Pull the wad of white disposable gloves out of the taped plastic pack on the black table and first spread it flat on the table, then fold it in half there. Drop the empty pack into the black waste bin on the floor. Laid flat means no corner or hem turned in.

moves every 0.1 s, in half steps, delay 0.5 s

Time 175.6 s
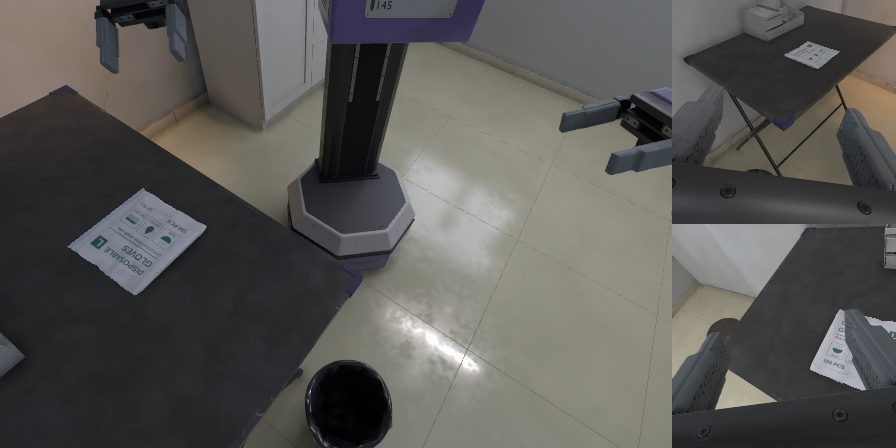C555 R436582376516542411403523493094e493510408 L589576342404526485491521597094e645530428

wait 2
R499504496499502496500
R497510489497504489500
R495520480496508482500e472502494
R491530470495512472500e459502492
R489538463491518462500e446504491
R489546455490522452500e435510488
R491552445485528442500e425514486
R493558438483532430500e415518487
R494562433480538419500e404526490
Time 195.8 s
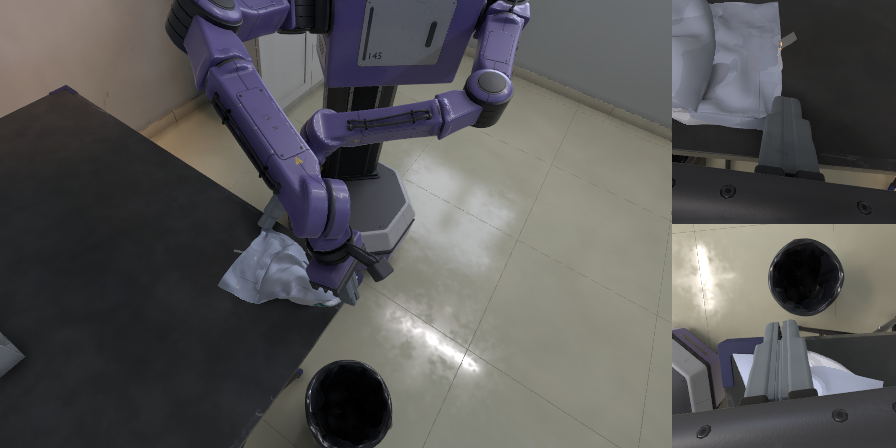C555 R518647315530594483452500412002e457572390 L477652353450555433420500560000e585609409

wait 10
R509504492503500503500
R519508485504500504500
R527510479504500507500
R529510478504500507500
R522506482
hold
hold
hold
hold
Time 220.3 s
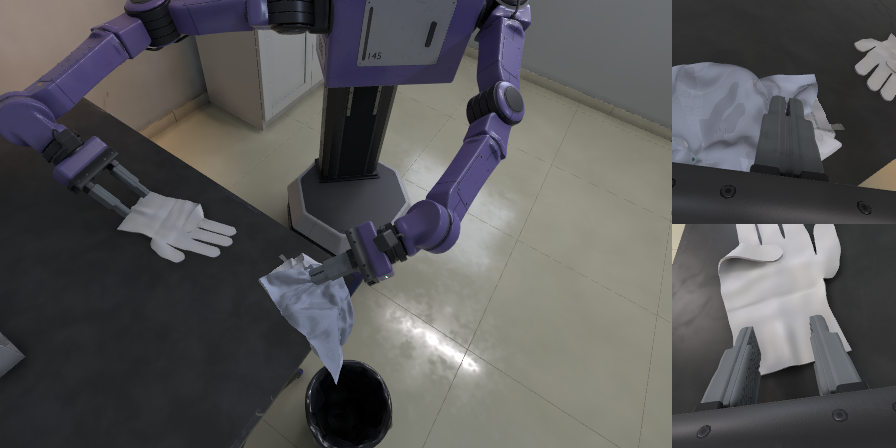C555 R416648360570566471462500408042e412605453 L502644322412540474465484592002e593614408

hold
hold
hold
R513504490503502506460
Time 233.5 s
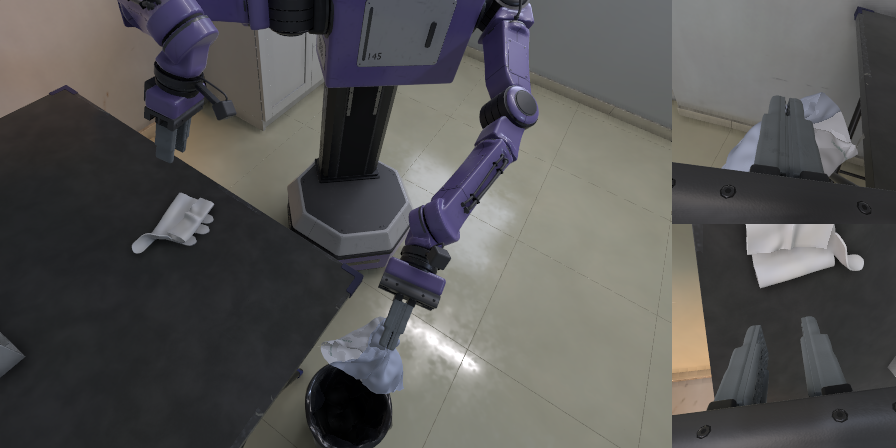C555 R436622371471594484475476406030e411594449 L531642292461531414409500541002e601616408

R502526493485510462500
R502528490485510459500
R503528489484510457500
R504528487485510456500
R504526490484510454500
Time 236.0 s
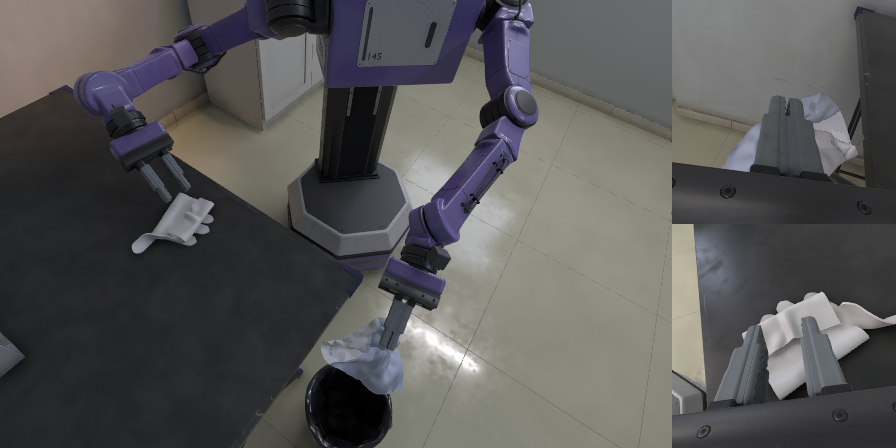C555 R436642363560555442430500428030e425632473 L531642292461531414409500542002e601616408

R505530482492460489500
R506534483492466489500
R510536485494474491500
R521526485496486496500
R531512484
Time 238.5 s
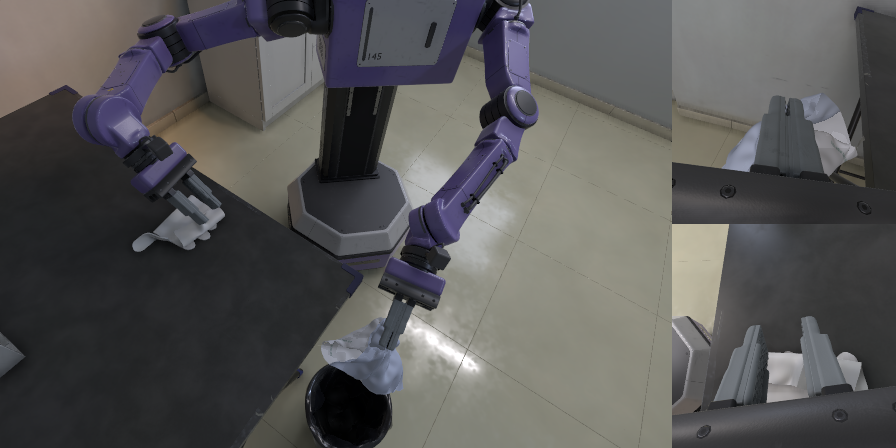C555 R453642352566570471459500409030e415617452 L531642292461531414409500542002e601616408

R429530507493528487500
R450536503494522491500
R485532493497512494500
R510522485499506499500
R529510478
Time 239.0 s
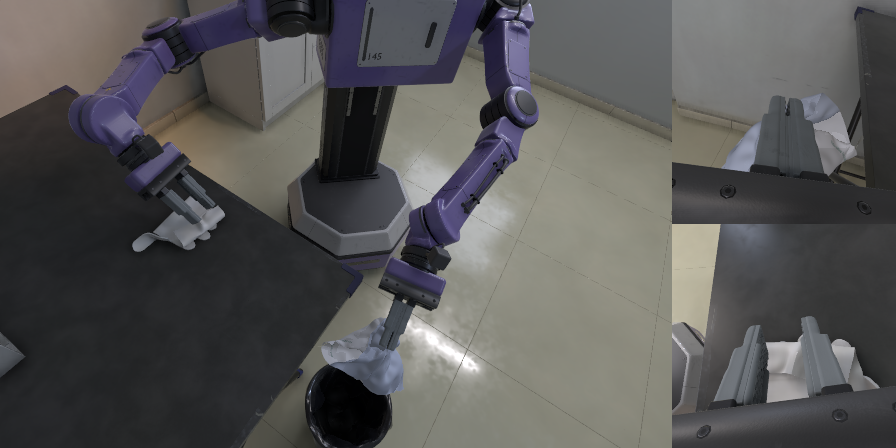C555 R449643353566567465454500411030e416620455 L531642292461531414409500542002e601616408

R534504475
R537500472
R537500472
R537500472
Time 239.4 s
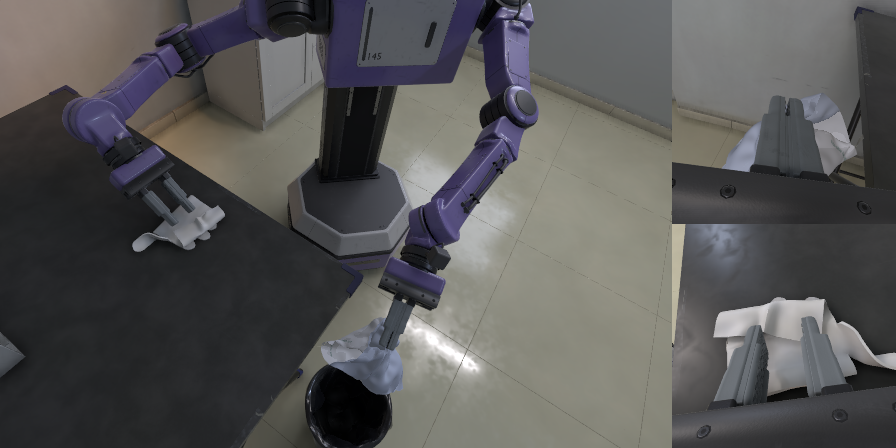C555 R439648354564562454442500419030e419626461 L531642292461531414409500542002e601616408

R537500475
R537500475
R537500475
R537500472e495488474
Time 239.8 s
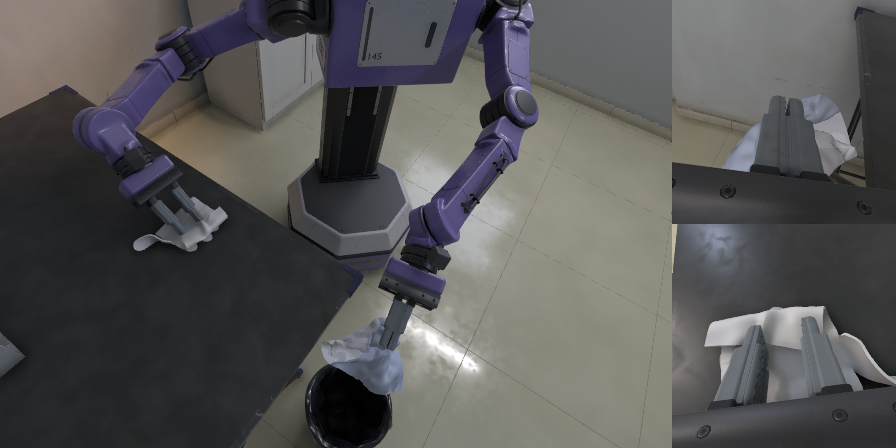C555 R444650350564562453441500419030e419627458 L531642292461531414409500541002e601616408

R537498472e491478476
R527482479e489474480
R513466490
R486456511503500506500
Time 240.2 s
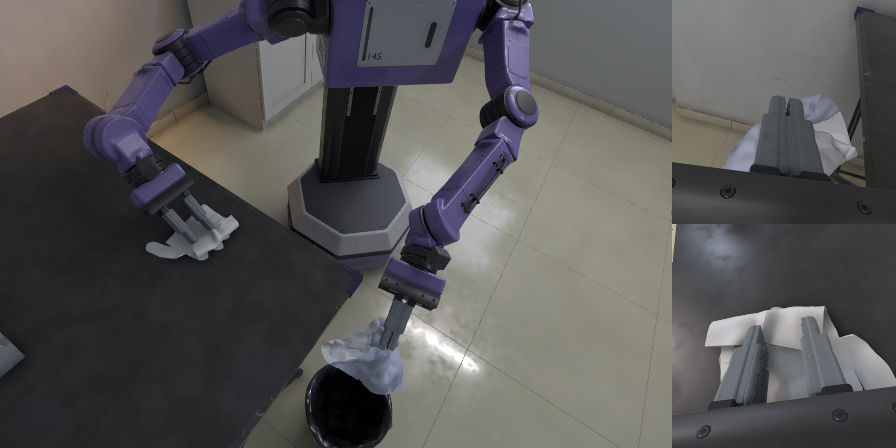C555 R450650345564562454441500419030e419626454 L531642292461531414409500541002e601616408

R461460529507500510500
R450470537511500514500
R451482536510500513500
R468490525
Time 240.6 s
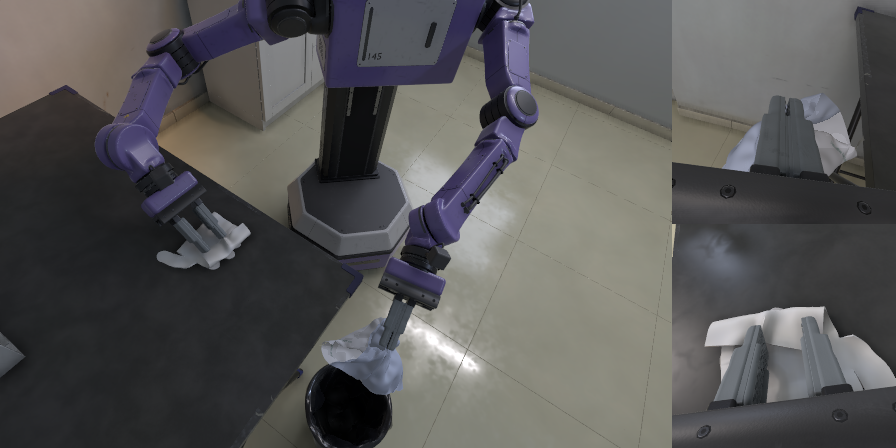C555 R456650341564562454441500419030e418623450 L531642292461531414409500541002e601616408

R483498514504500504500
hold
hold
R500500500
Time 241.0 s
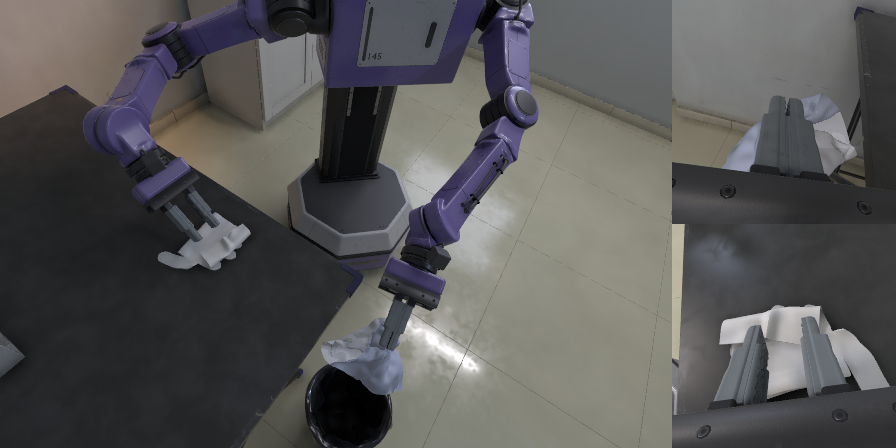C555 R452643344561566455441500419030e416620451 L531642292460531414409500542002e601616408

hold
R507502499500506500492
R516504496500516500500
R527508496500528500500
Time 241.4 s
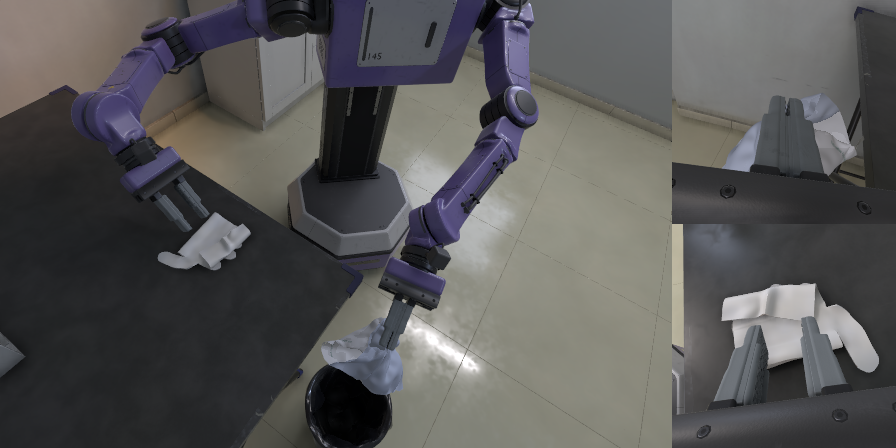C555 R448642347558569457441500419030e416619453 L531642292461531414409500542002e601616408

R535510494499536499500
R540510495499542499500
R543510495499544499500
R540512492497542500500
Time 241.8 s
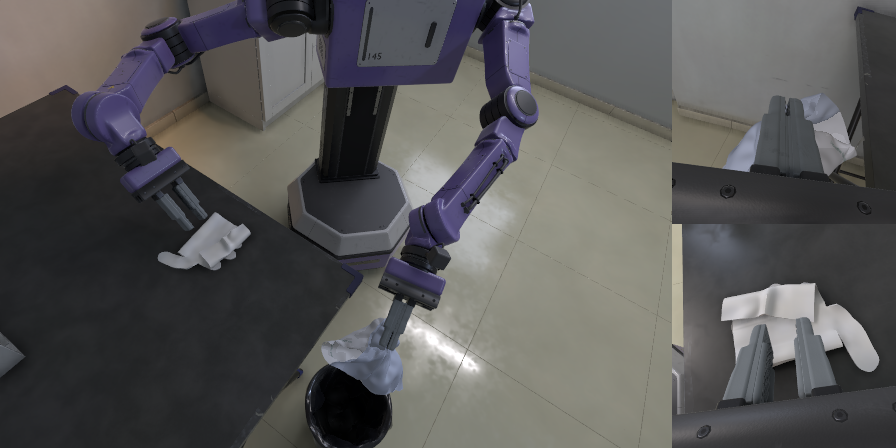C555 R448642347558569457441500420022e416619453 L531642292461531414409500542002e601616408

R537518489497534500500
R529526486499524499500
R520530483
R512526486
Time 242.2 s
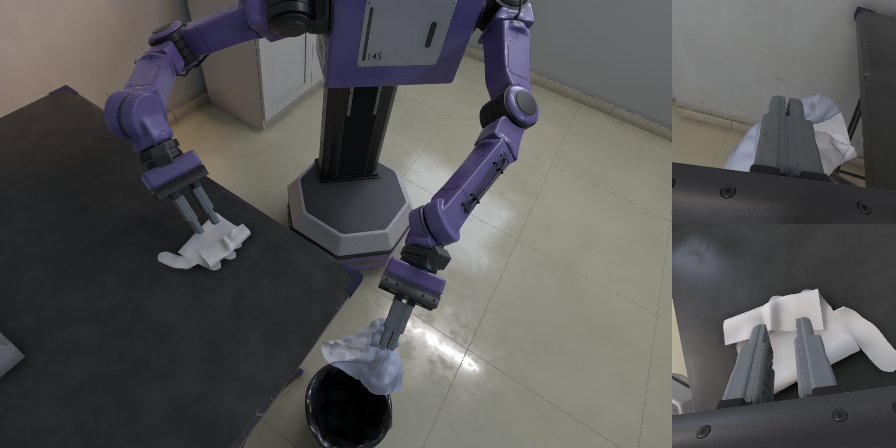C555 R454644346548569446425500434022e417623457 L531642292461531414409500542002e601616408

hold
hold
hold
hold
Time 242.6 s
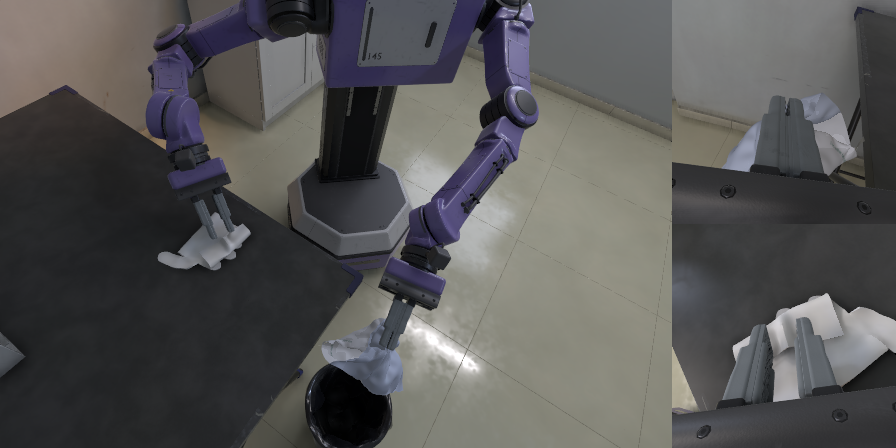C555 R460647344537568437414500449022e419626459 L531642292461531414409500541002e601616408

R500500500500500500496
hold
R500500500500500500496
hold
R501500501500500500496
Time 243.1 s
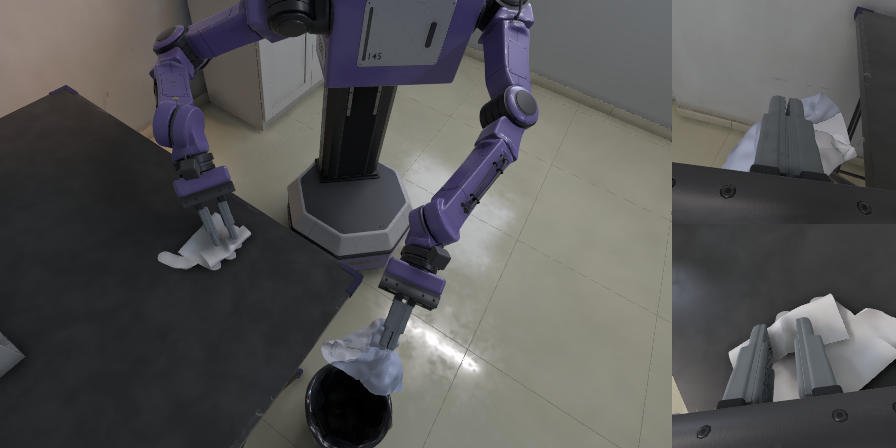C555 R461650343536568437413500450022e419626457 L531642292461531414409500542002e601616408

hold
R501500501500500500497
R500500500
R500500500500500500497
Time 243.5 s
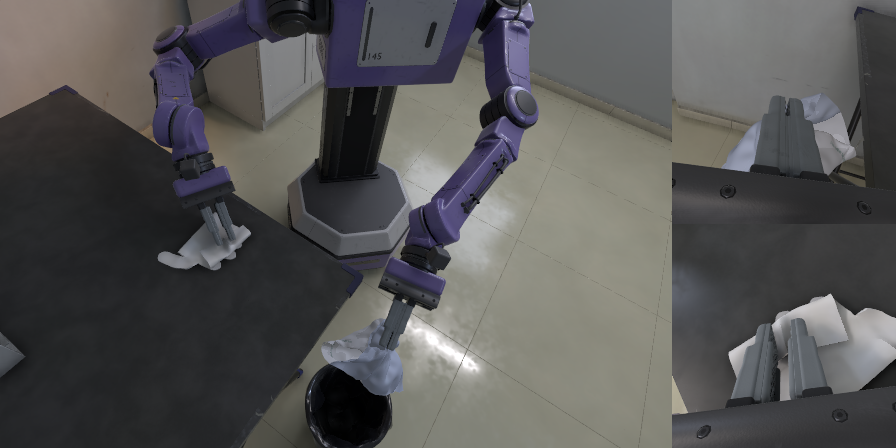C555 R461650343536568437413500450014e419626457 L531642292461531414409500542002e601616408

hold
hold
hold
hold
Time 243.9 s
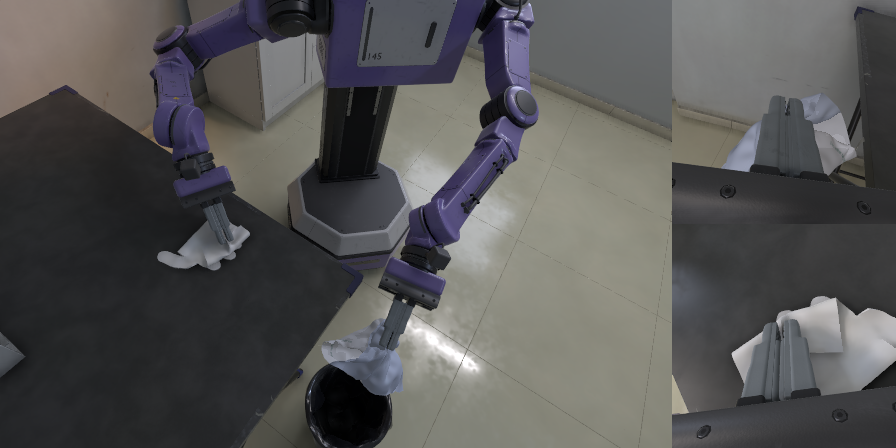C555 R461650343536568437413500450004e419626458 L531642292461531414409500542002e601616408

R500500500500500500505
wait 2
R501498499503498506500
R503494497508498514500
R506490494512496524500
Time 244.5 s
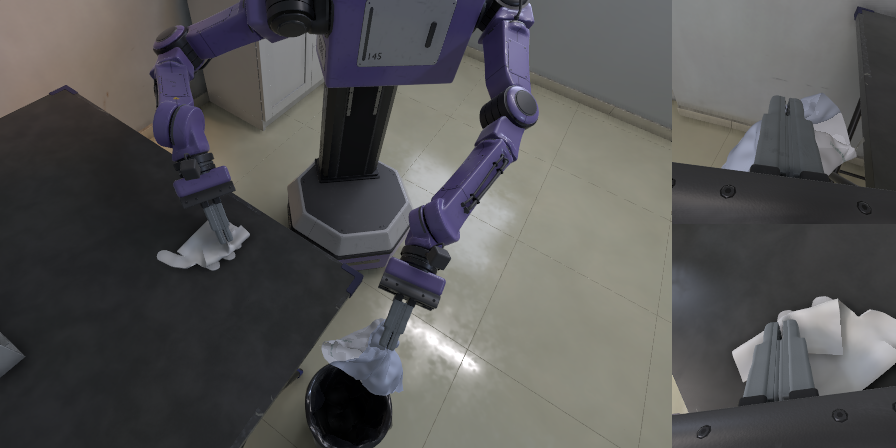C555 R461650343536568437413500450002e419626458 L531642292461531414409500542002e601616408

R509488494518494533500
R509486494521492536500
R509484494523492539500
R506484494523490539500
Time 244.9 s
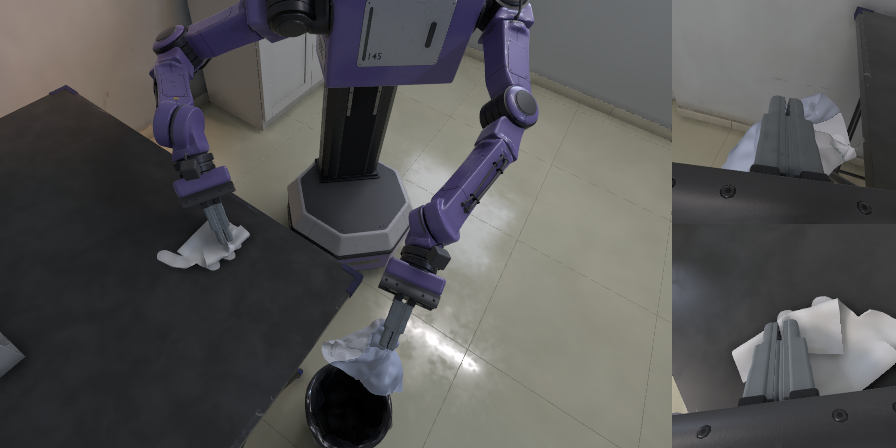C555 R461650343536569437413499450003e419626457 L531642292461531414409500542002e601616408

R503484494525490537500
R501482496525490537500
R500482497526490536500
R499482499526490536500
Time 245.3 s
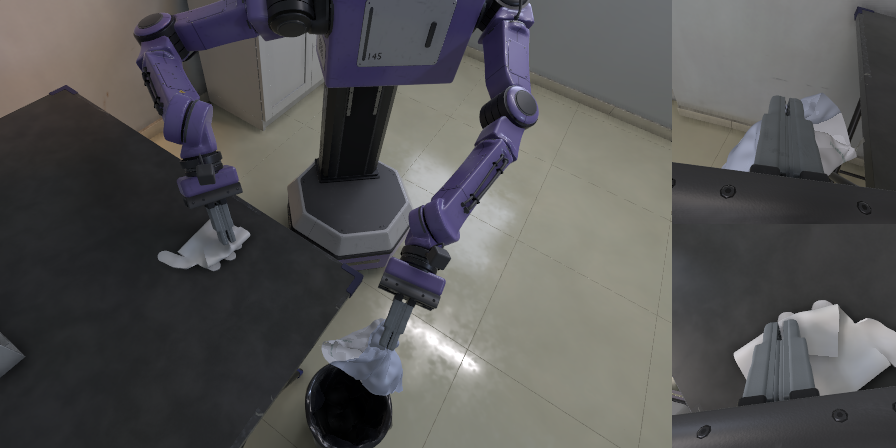C555 R462648342524580446416489446003e414615449 L531642292461531414409500541002e601616408

R497482500529488536500
R496480501529488536500
R490474504529488533500
R479468510529490533500
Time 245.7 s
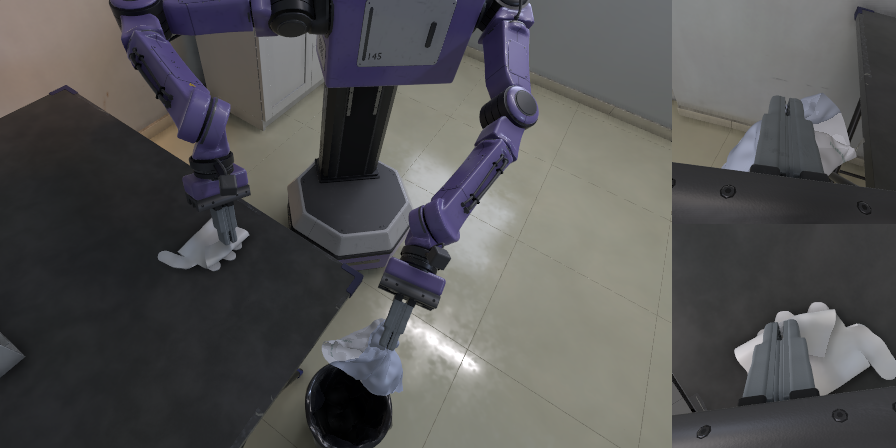C555 R463645341508591459423480440003e413596436 L531642292461531414409500541002e601616408

R466460516529490533500
R457456519528492532500
R459456520526492527500
R466466516521496522500
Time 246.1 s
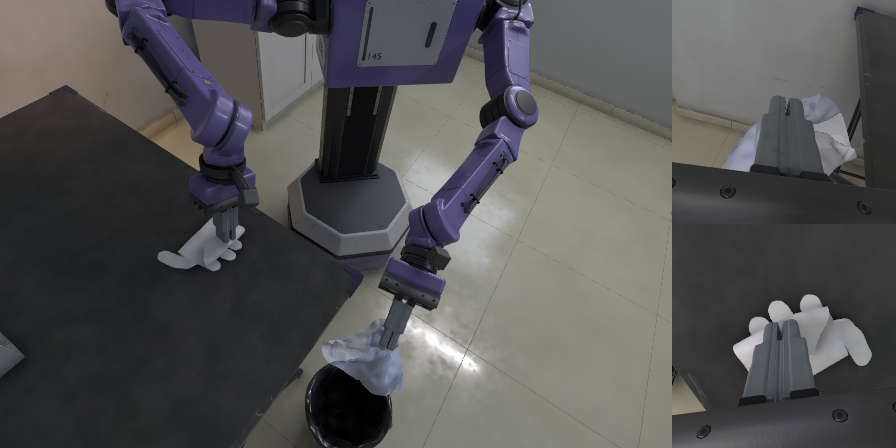C555 R462642341491596474432475431003e419578425 L531642292461531414409500541002e601616408

R480478511
R491492506506500506500
hold
R500500500
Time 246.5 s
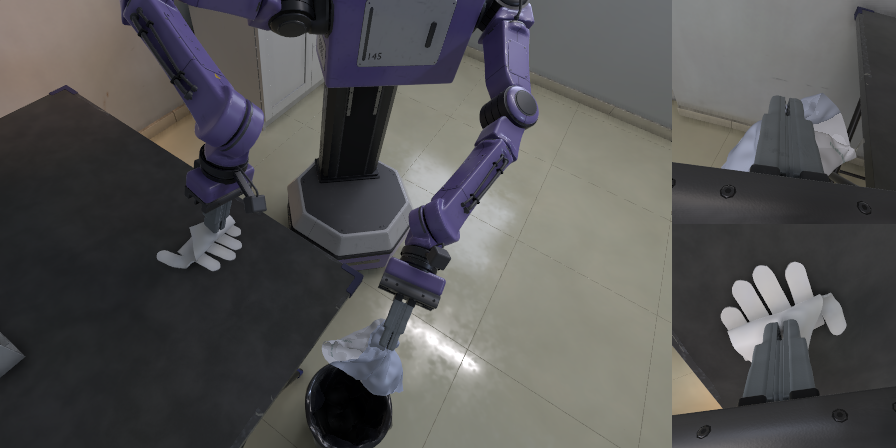C555 R456636343474596489441475423003e426567419 L531642292461531414409500541002e601616408

hold
R499498501
R487492507
R473486515
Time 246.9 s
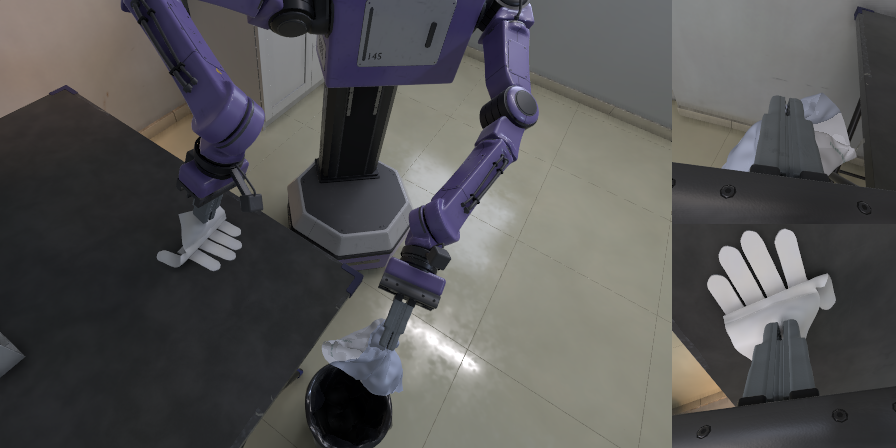C555 R453633345467594496443477421003e429562418 L531642292461531414409500542002e601616408

R454484525
R441488532
R436504534501500501500
R441516532503500506500
R470520518510500516500
R499512501515500527500
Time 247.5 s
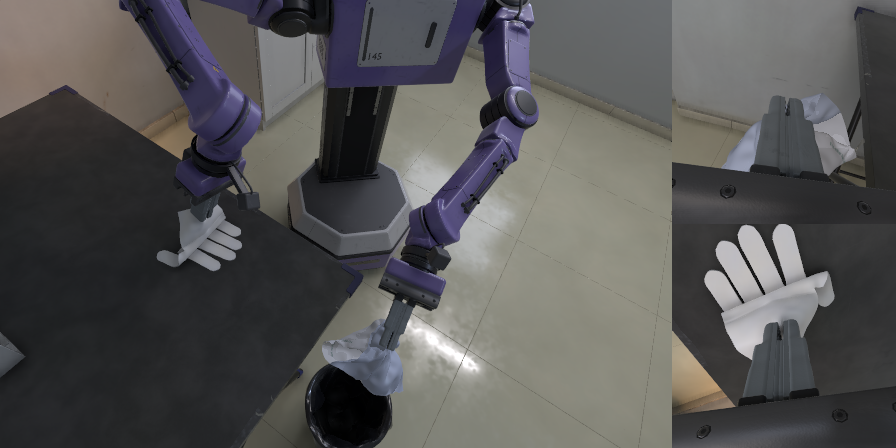C555 R452632345467594496443477421003e428562419 L531642292461531414409500542002e601616408

R524504488519500537500
R537502481522500540500
R541508480522500540500
R541518480521500539500
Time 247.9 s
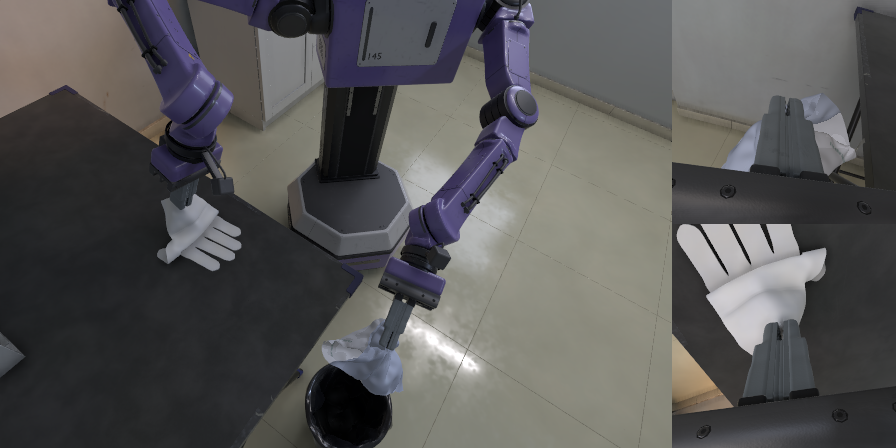C555 R441632351467594496443477421003e422566427 L531642292460531414409500542002e601616408

R540528481519498537500
R540534481518498536500
R537534481516498531500
R537534481515500527500
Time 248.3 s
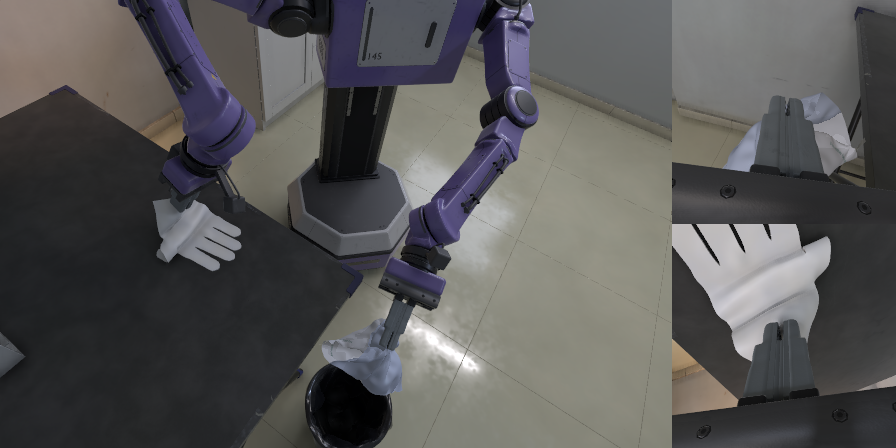C555 R443633350451587505448475419003e431559417 L532642292461531413409500541002e601616408

R536532482512500521500
R536530482508500517500
R536528482505500511500
R537526481504498507500
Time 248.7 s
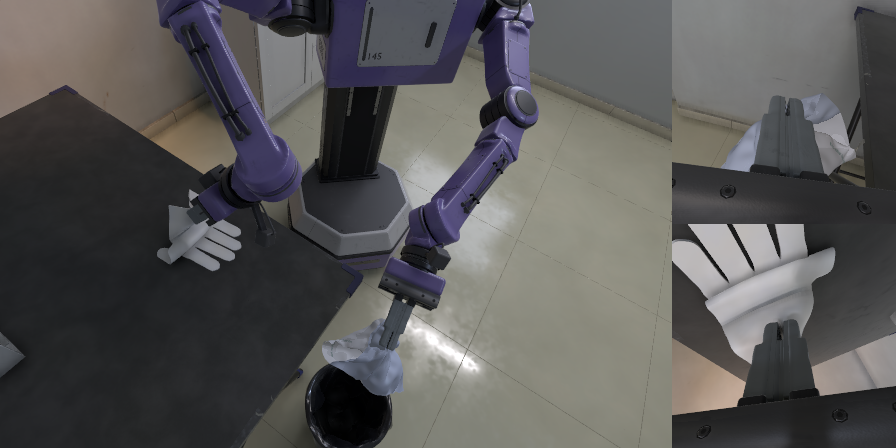C555 R449637347433573515453474415003e449556402 L531642292461531414409500541002e601616408

R536524482
R534522484
R523514489
hold
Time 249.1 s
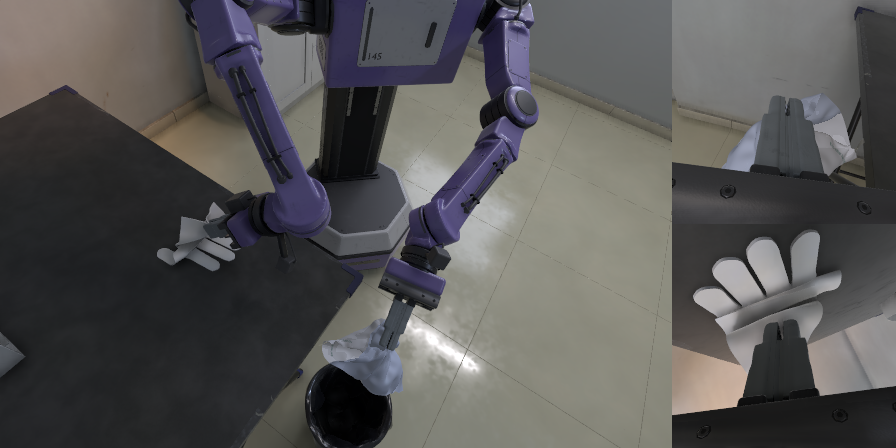C555 R455643344423561520457474413003e463561392 L531642292461531414409500541002e601616408

hold
hold
R509502497
R517504492
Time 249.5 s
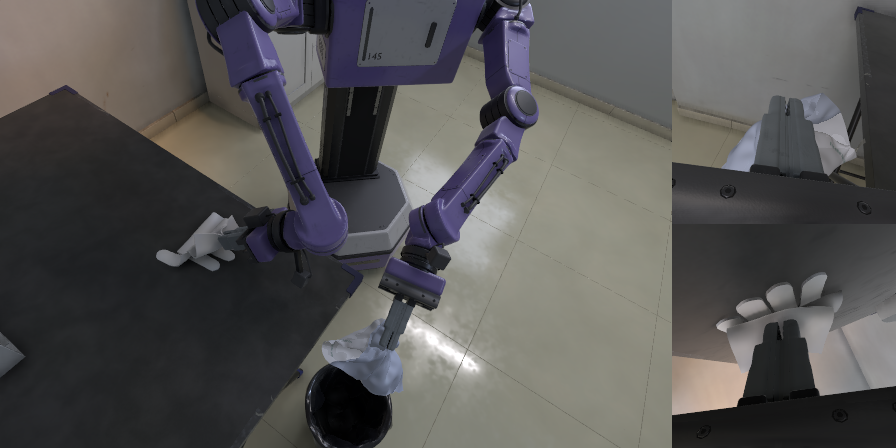C555 R461647341421558521459475413003e471566388 L531642292461531414409500541002e601616408

R524508488
R526510486
R526512486
R523510489
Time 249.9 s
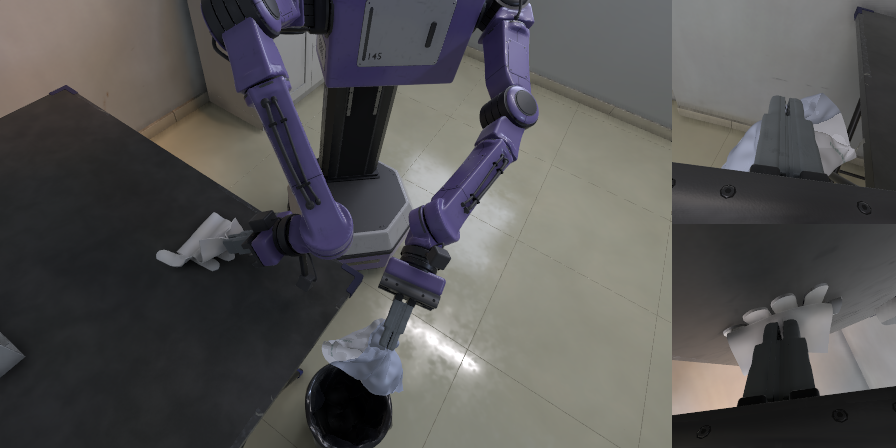C555 R463648340421558521459475413003e472567388 L531642292461531414409500542002e601616408

R516508493
hold
hold
hold
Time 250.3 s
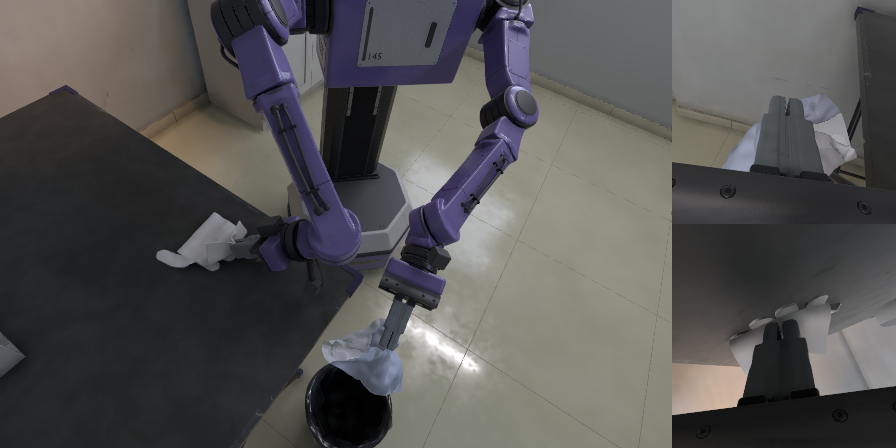C555 R467649338421558521458475413003e475569387 L531642292461531414409500541002e601616408

hold
hold
hold
R494484503494498497500
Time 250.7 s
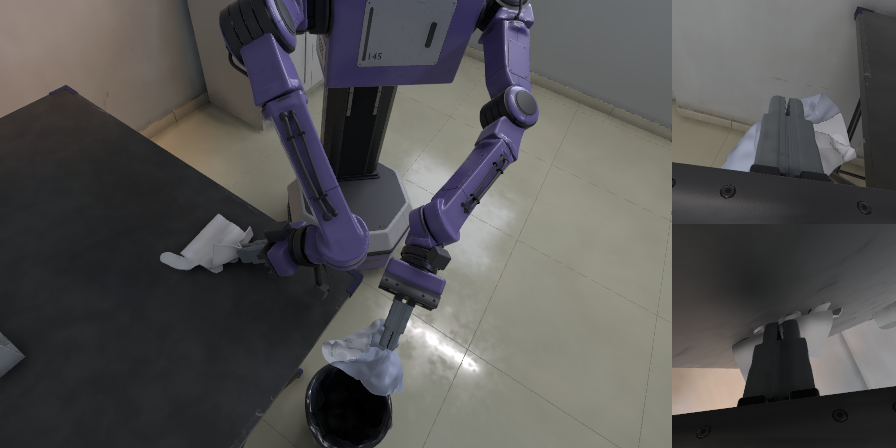C555 R469650337421558521459475413003e478571386 L531642292461531414409500542002e601616408

R484468507490496493500
R476444512485490487500
R467428518481488483500
R464416521478486480500
R460412522476488478500
R459412523476488476500
R454412525476490476500
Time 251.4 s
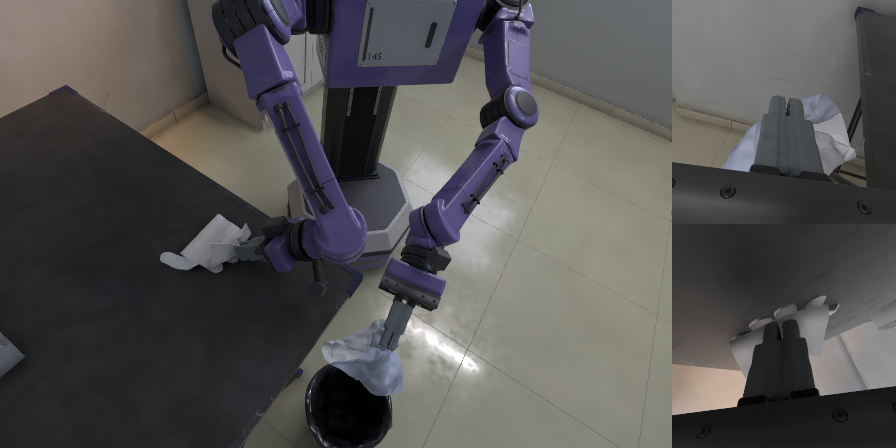C555 R468648337422560517459473413003e475568387 L531642292461531414409500542002e601616408

R450414526475490474500
R443422530474492473500
R431446536474494467500
R426476538477496464500e369574618
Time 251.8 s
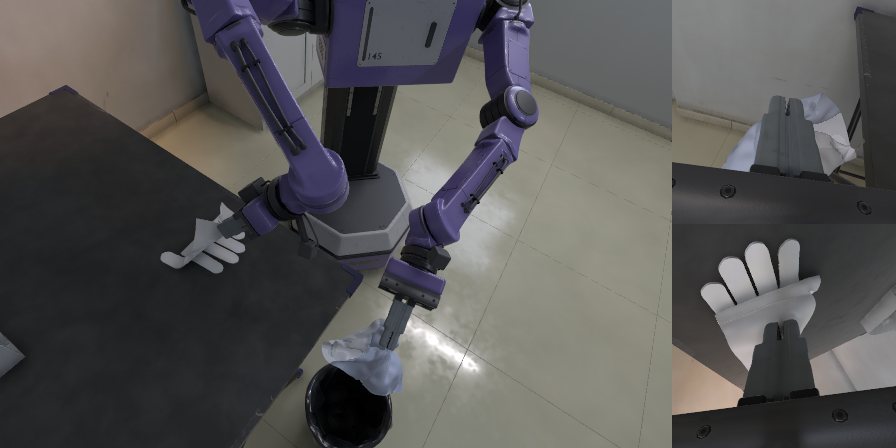C555 R462634341429571503463466414003e459556397 L531642292460531414409500542002e601616408

R433502534481498469500e370646590
R443516527486498474500e390696562
R450522523488502479500
R450526523488502479500 L501500499
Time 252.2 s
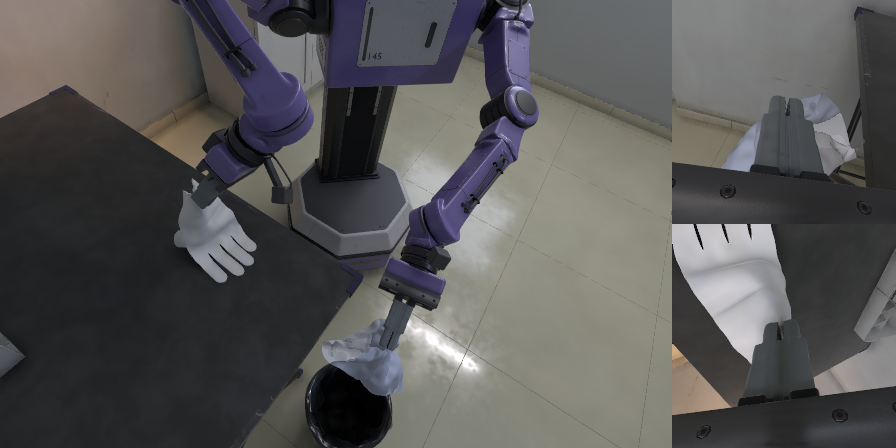C555 R453620345442580488462459417003e440550414 L531642292461531414409500542002e601616408

R444536529488504476500e484706549
R434548533486502471500e503682567
R424556537486504471500e513644582
R423558538486504471500e518614591
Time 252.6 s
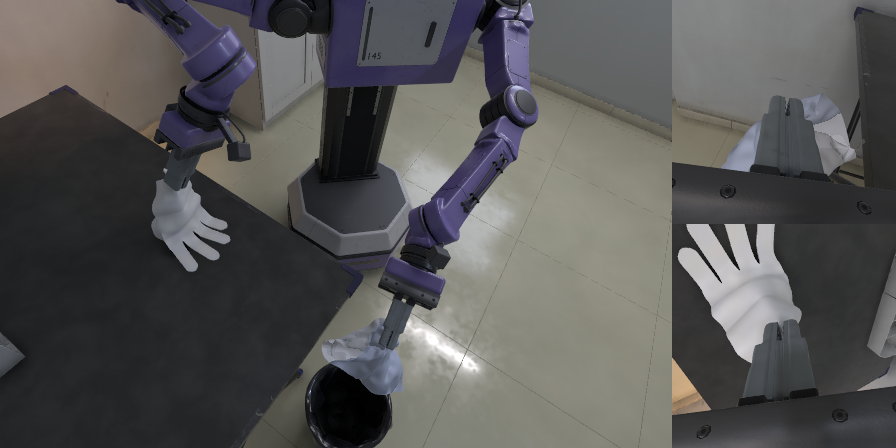C555 R442619351458588476456458421003e419570431 L531642292461531414409500542002e601616408

R430558537486504471500e525596584
R441556531486502471500e533586571
R454550522486500474500e534572556
R467540515489500480500e528550543
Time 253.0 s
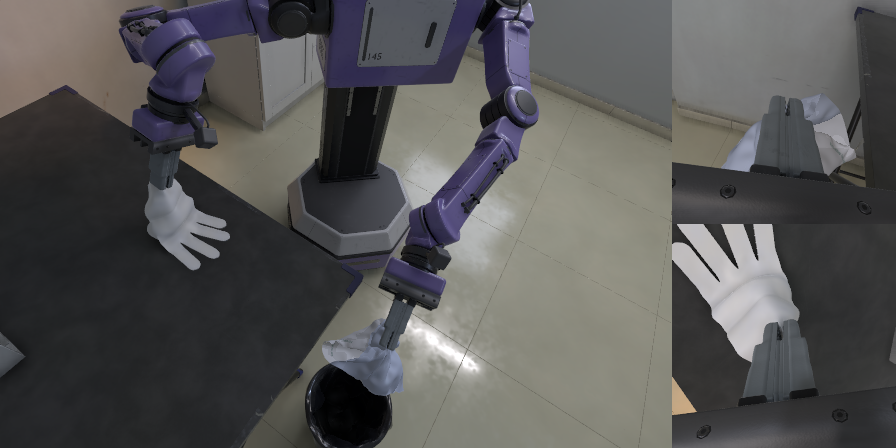C555 R434625354472591469449459424003e414605438 L531642292461531414409500542002e601616408

R481526510
R491512506497502494500
R499502501
hold
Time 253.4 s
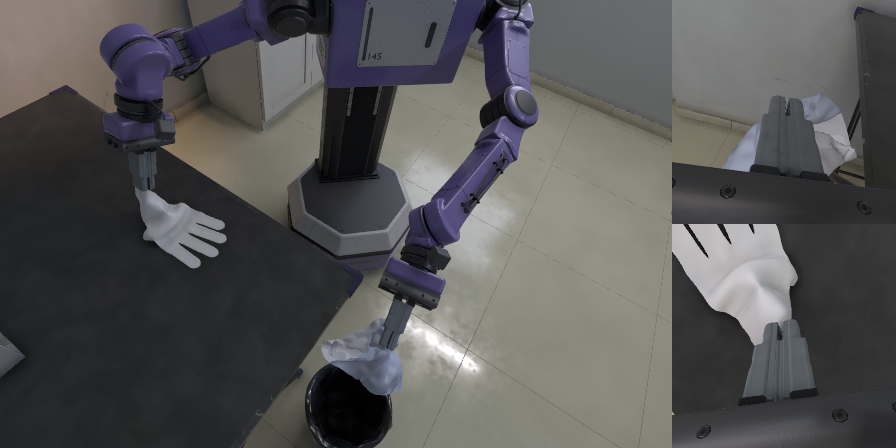C555 R424633360486591462442461428003e418624452 L531642292460531414409500542002e601616408

hold
hold
hold
R509488494504500507500
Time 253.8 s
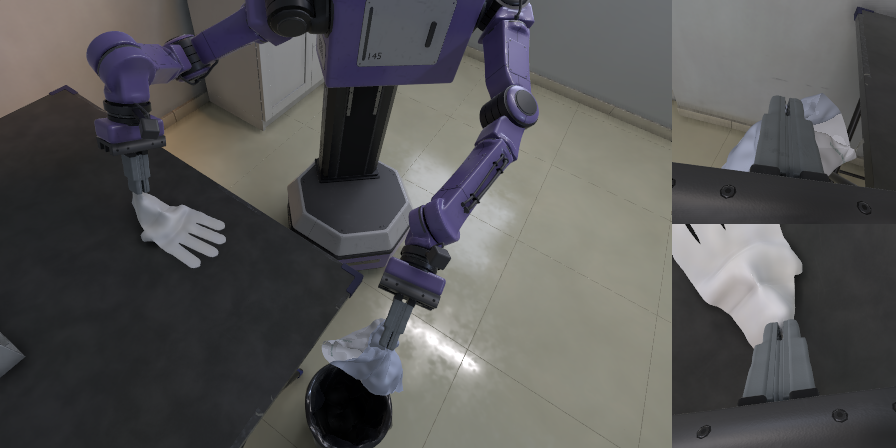C555 R419639362494590458439463430003e421630458 L531642292461531414409500542002e601616408

R519476488510500516500
R533458479515500527500
R541446474519500534500
R547440471521500539500
R549438470522500540500
R547442468522500540500
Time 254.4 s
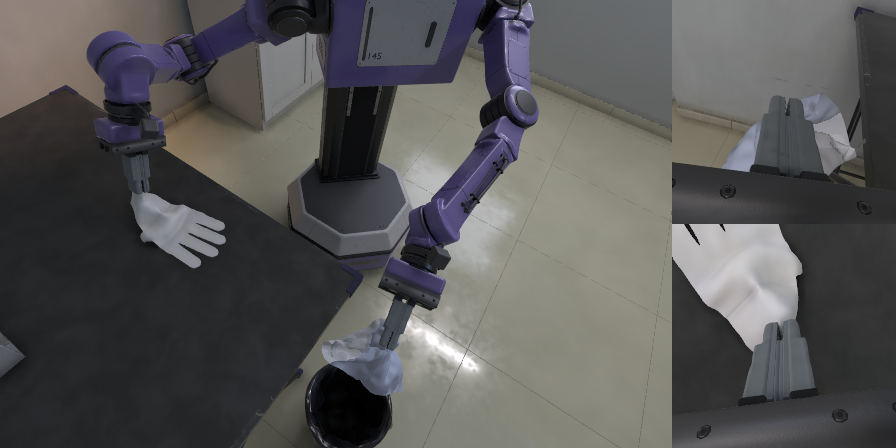C555 R420638361493591458439463430003e421630458 L531642292461531414409500542002e601616408

R547444468519498540500
R546448467519498540500
R546450467521498539500
R542456468521500536500
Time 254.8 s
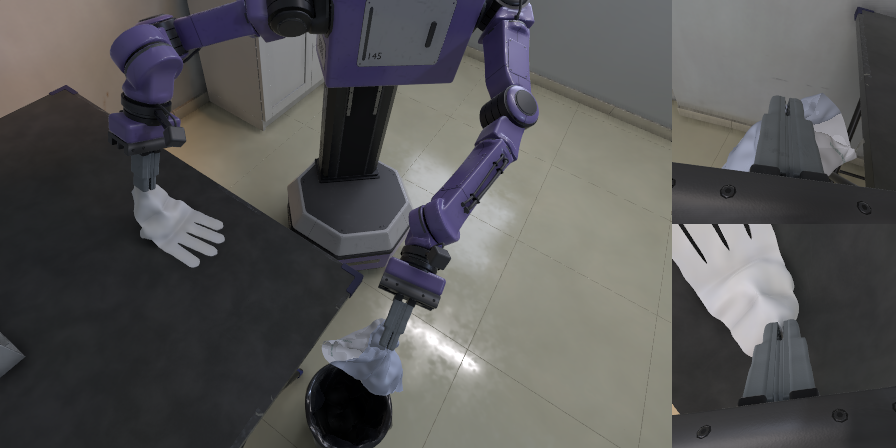C555 R426631357477592467445460426003e414614448 L531642292461531413409500541002e601616408

R536462474515500530500
R523476483510500519500
hold
R501496499
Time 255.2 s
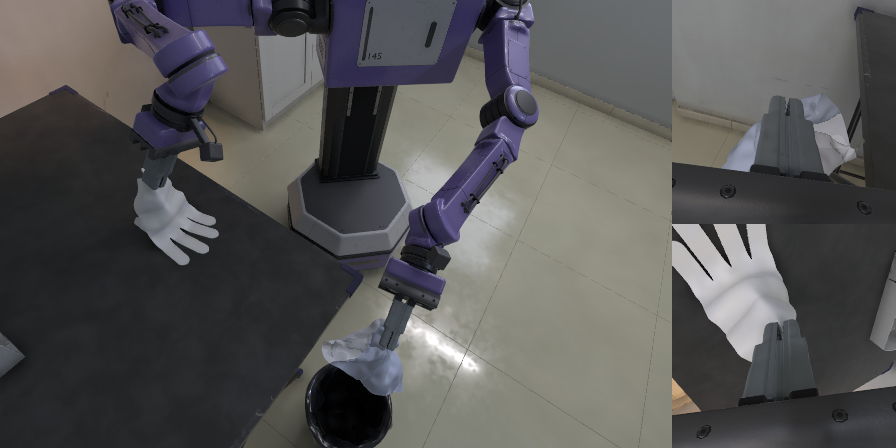C555 R434620351454586479457457421003e414591434 L531642292461531414409500541002e601616408

hold
hold
hold
hold
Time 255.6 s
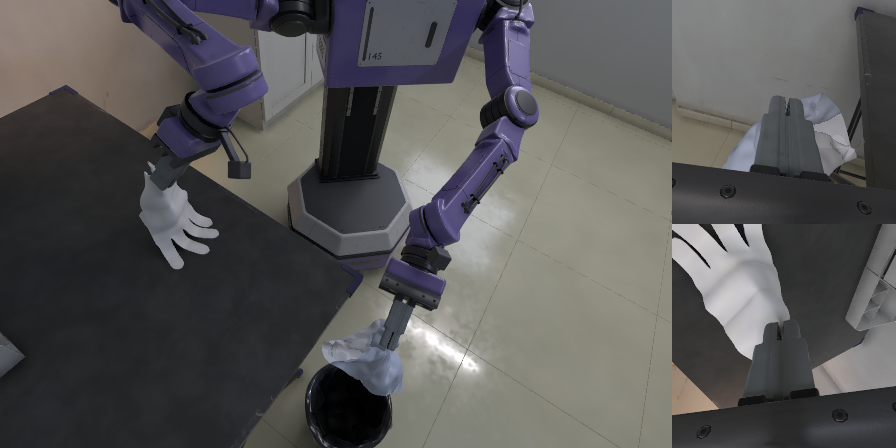C555 R440615347440579487463458417003e422573422 L531642292461531414409500541002e601616408

hold
R489504508493492496500
R476510515487482490500
R463516525479474481500
R456520532476472476500
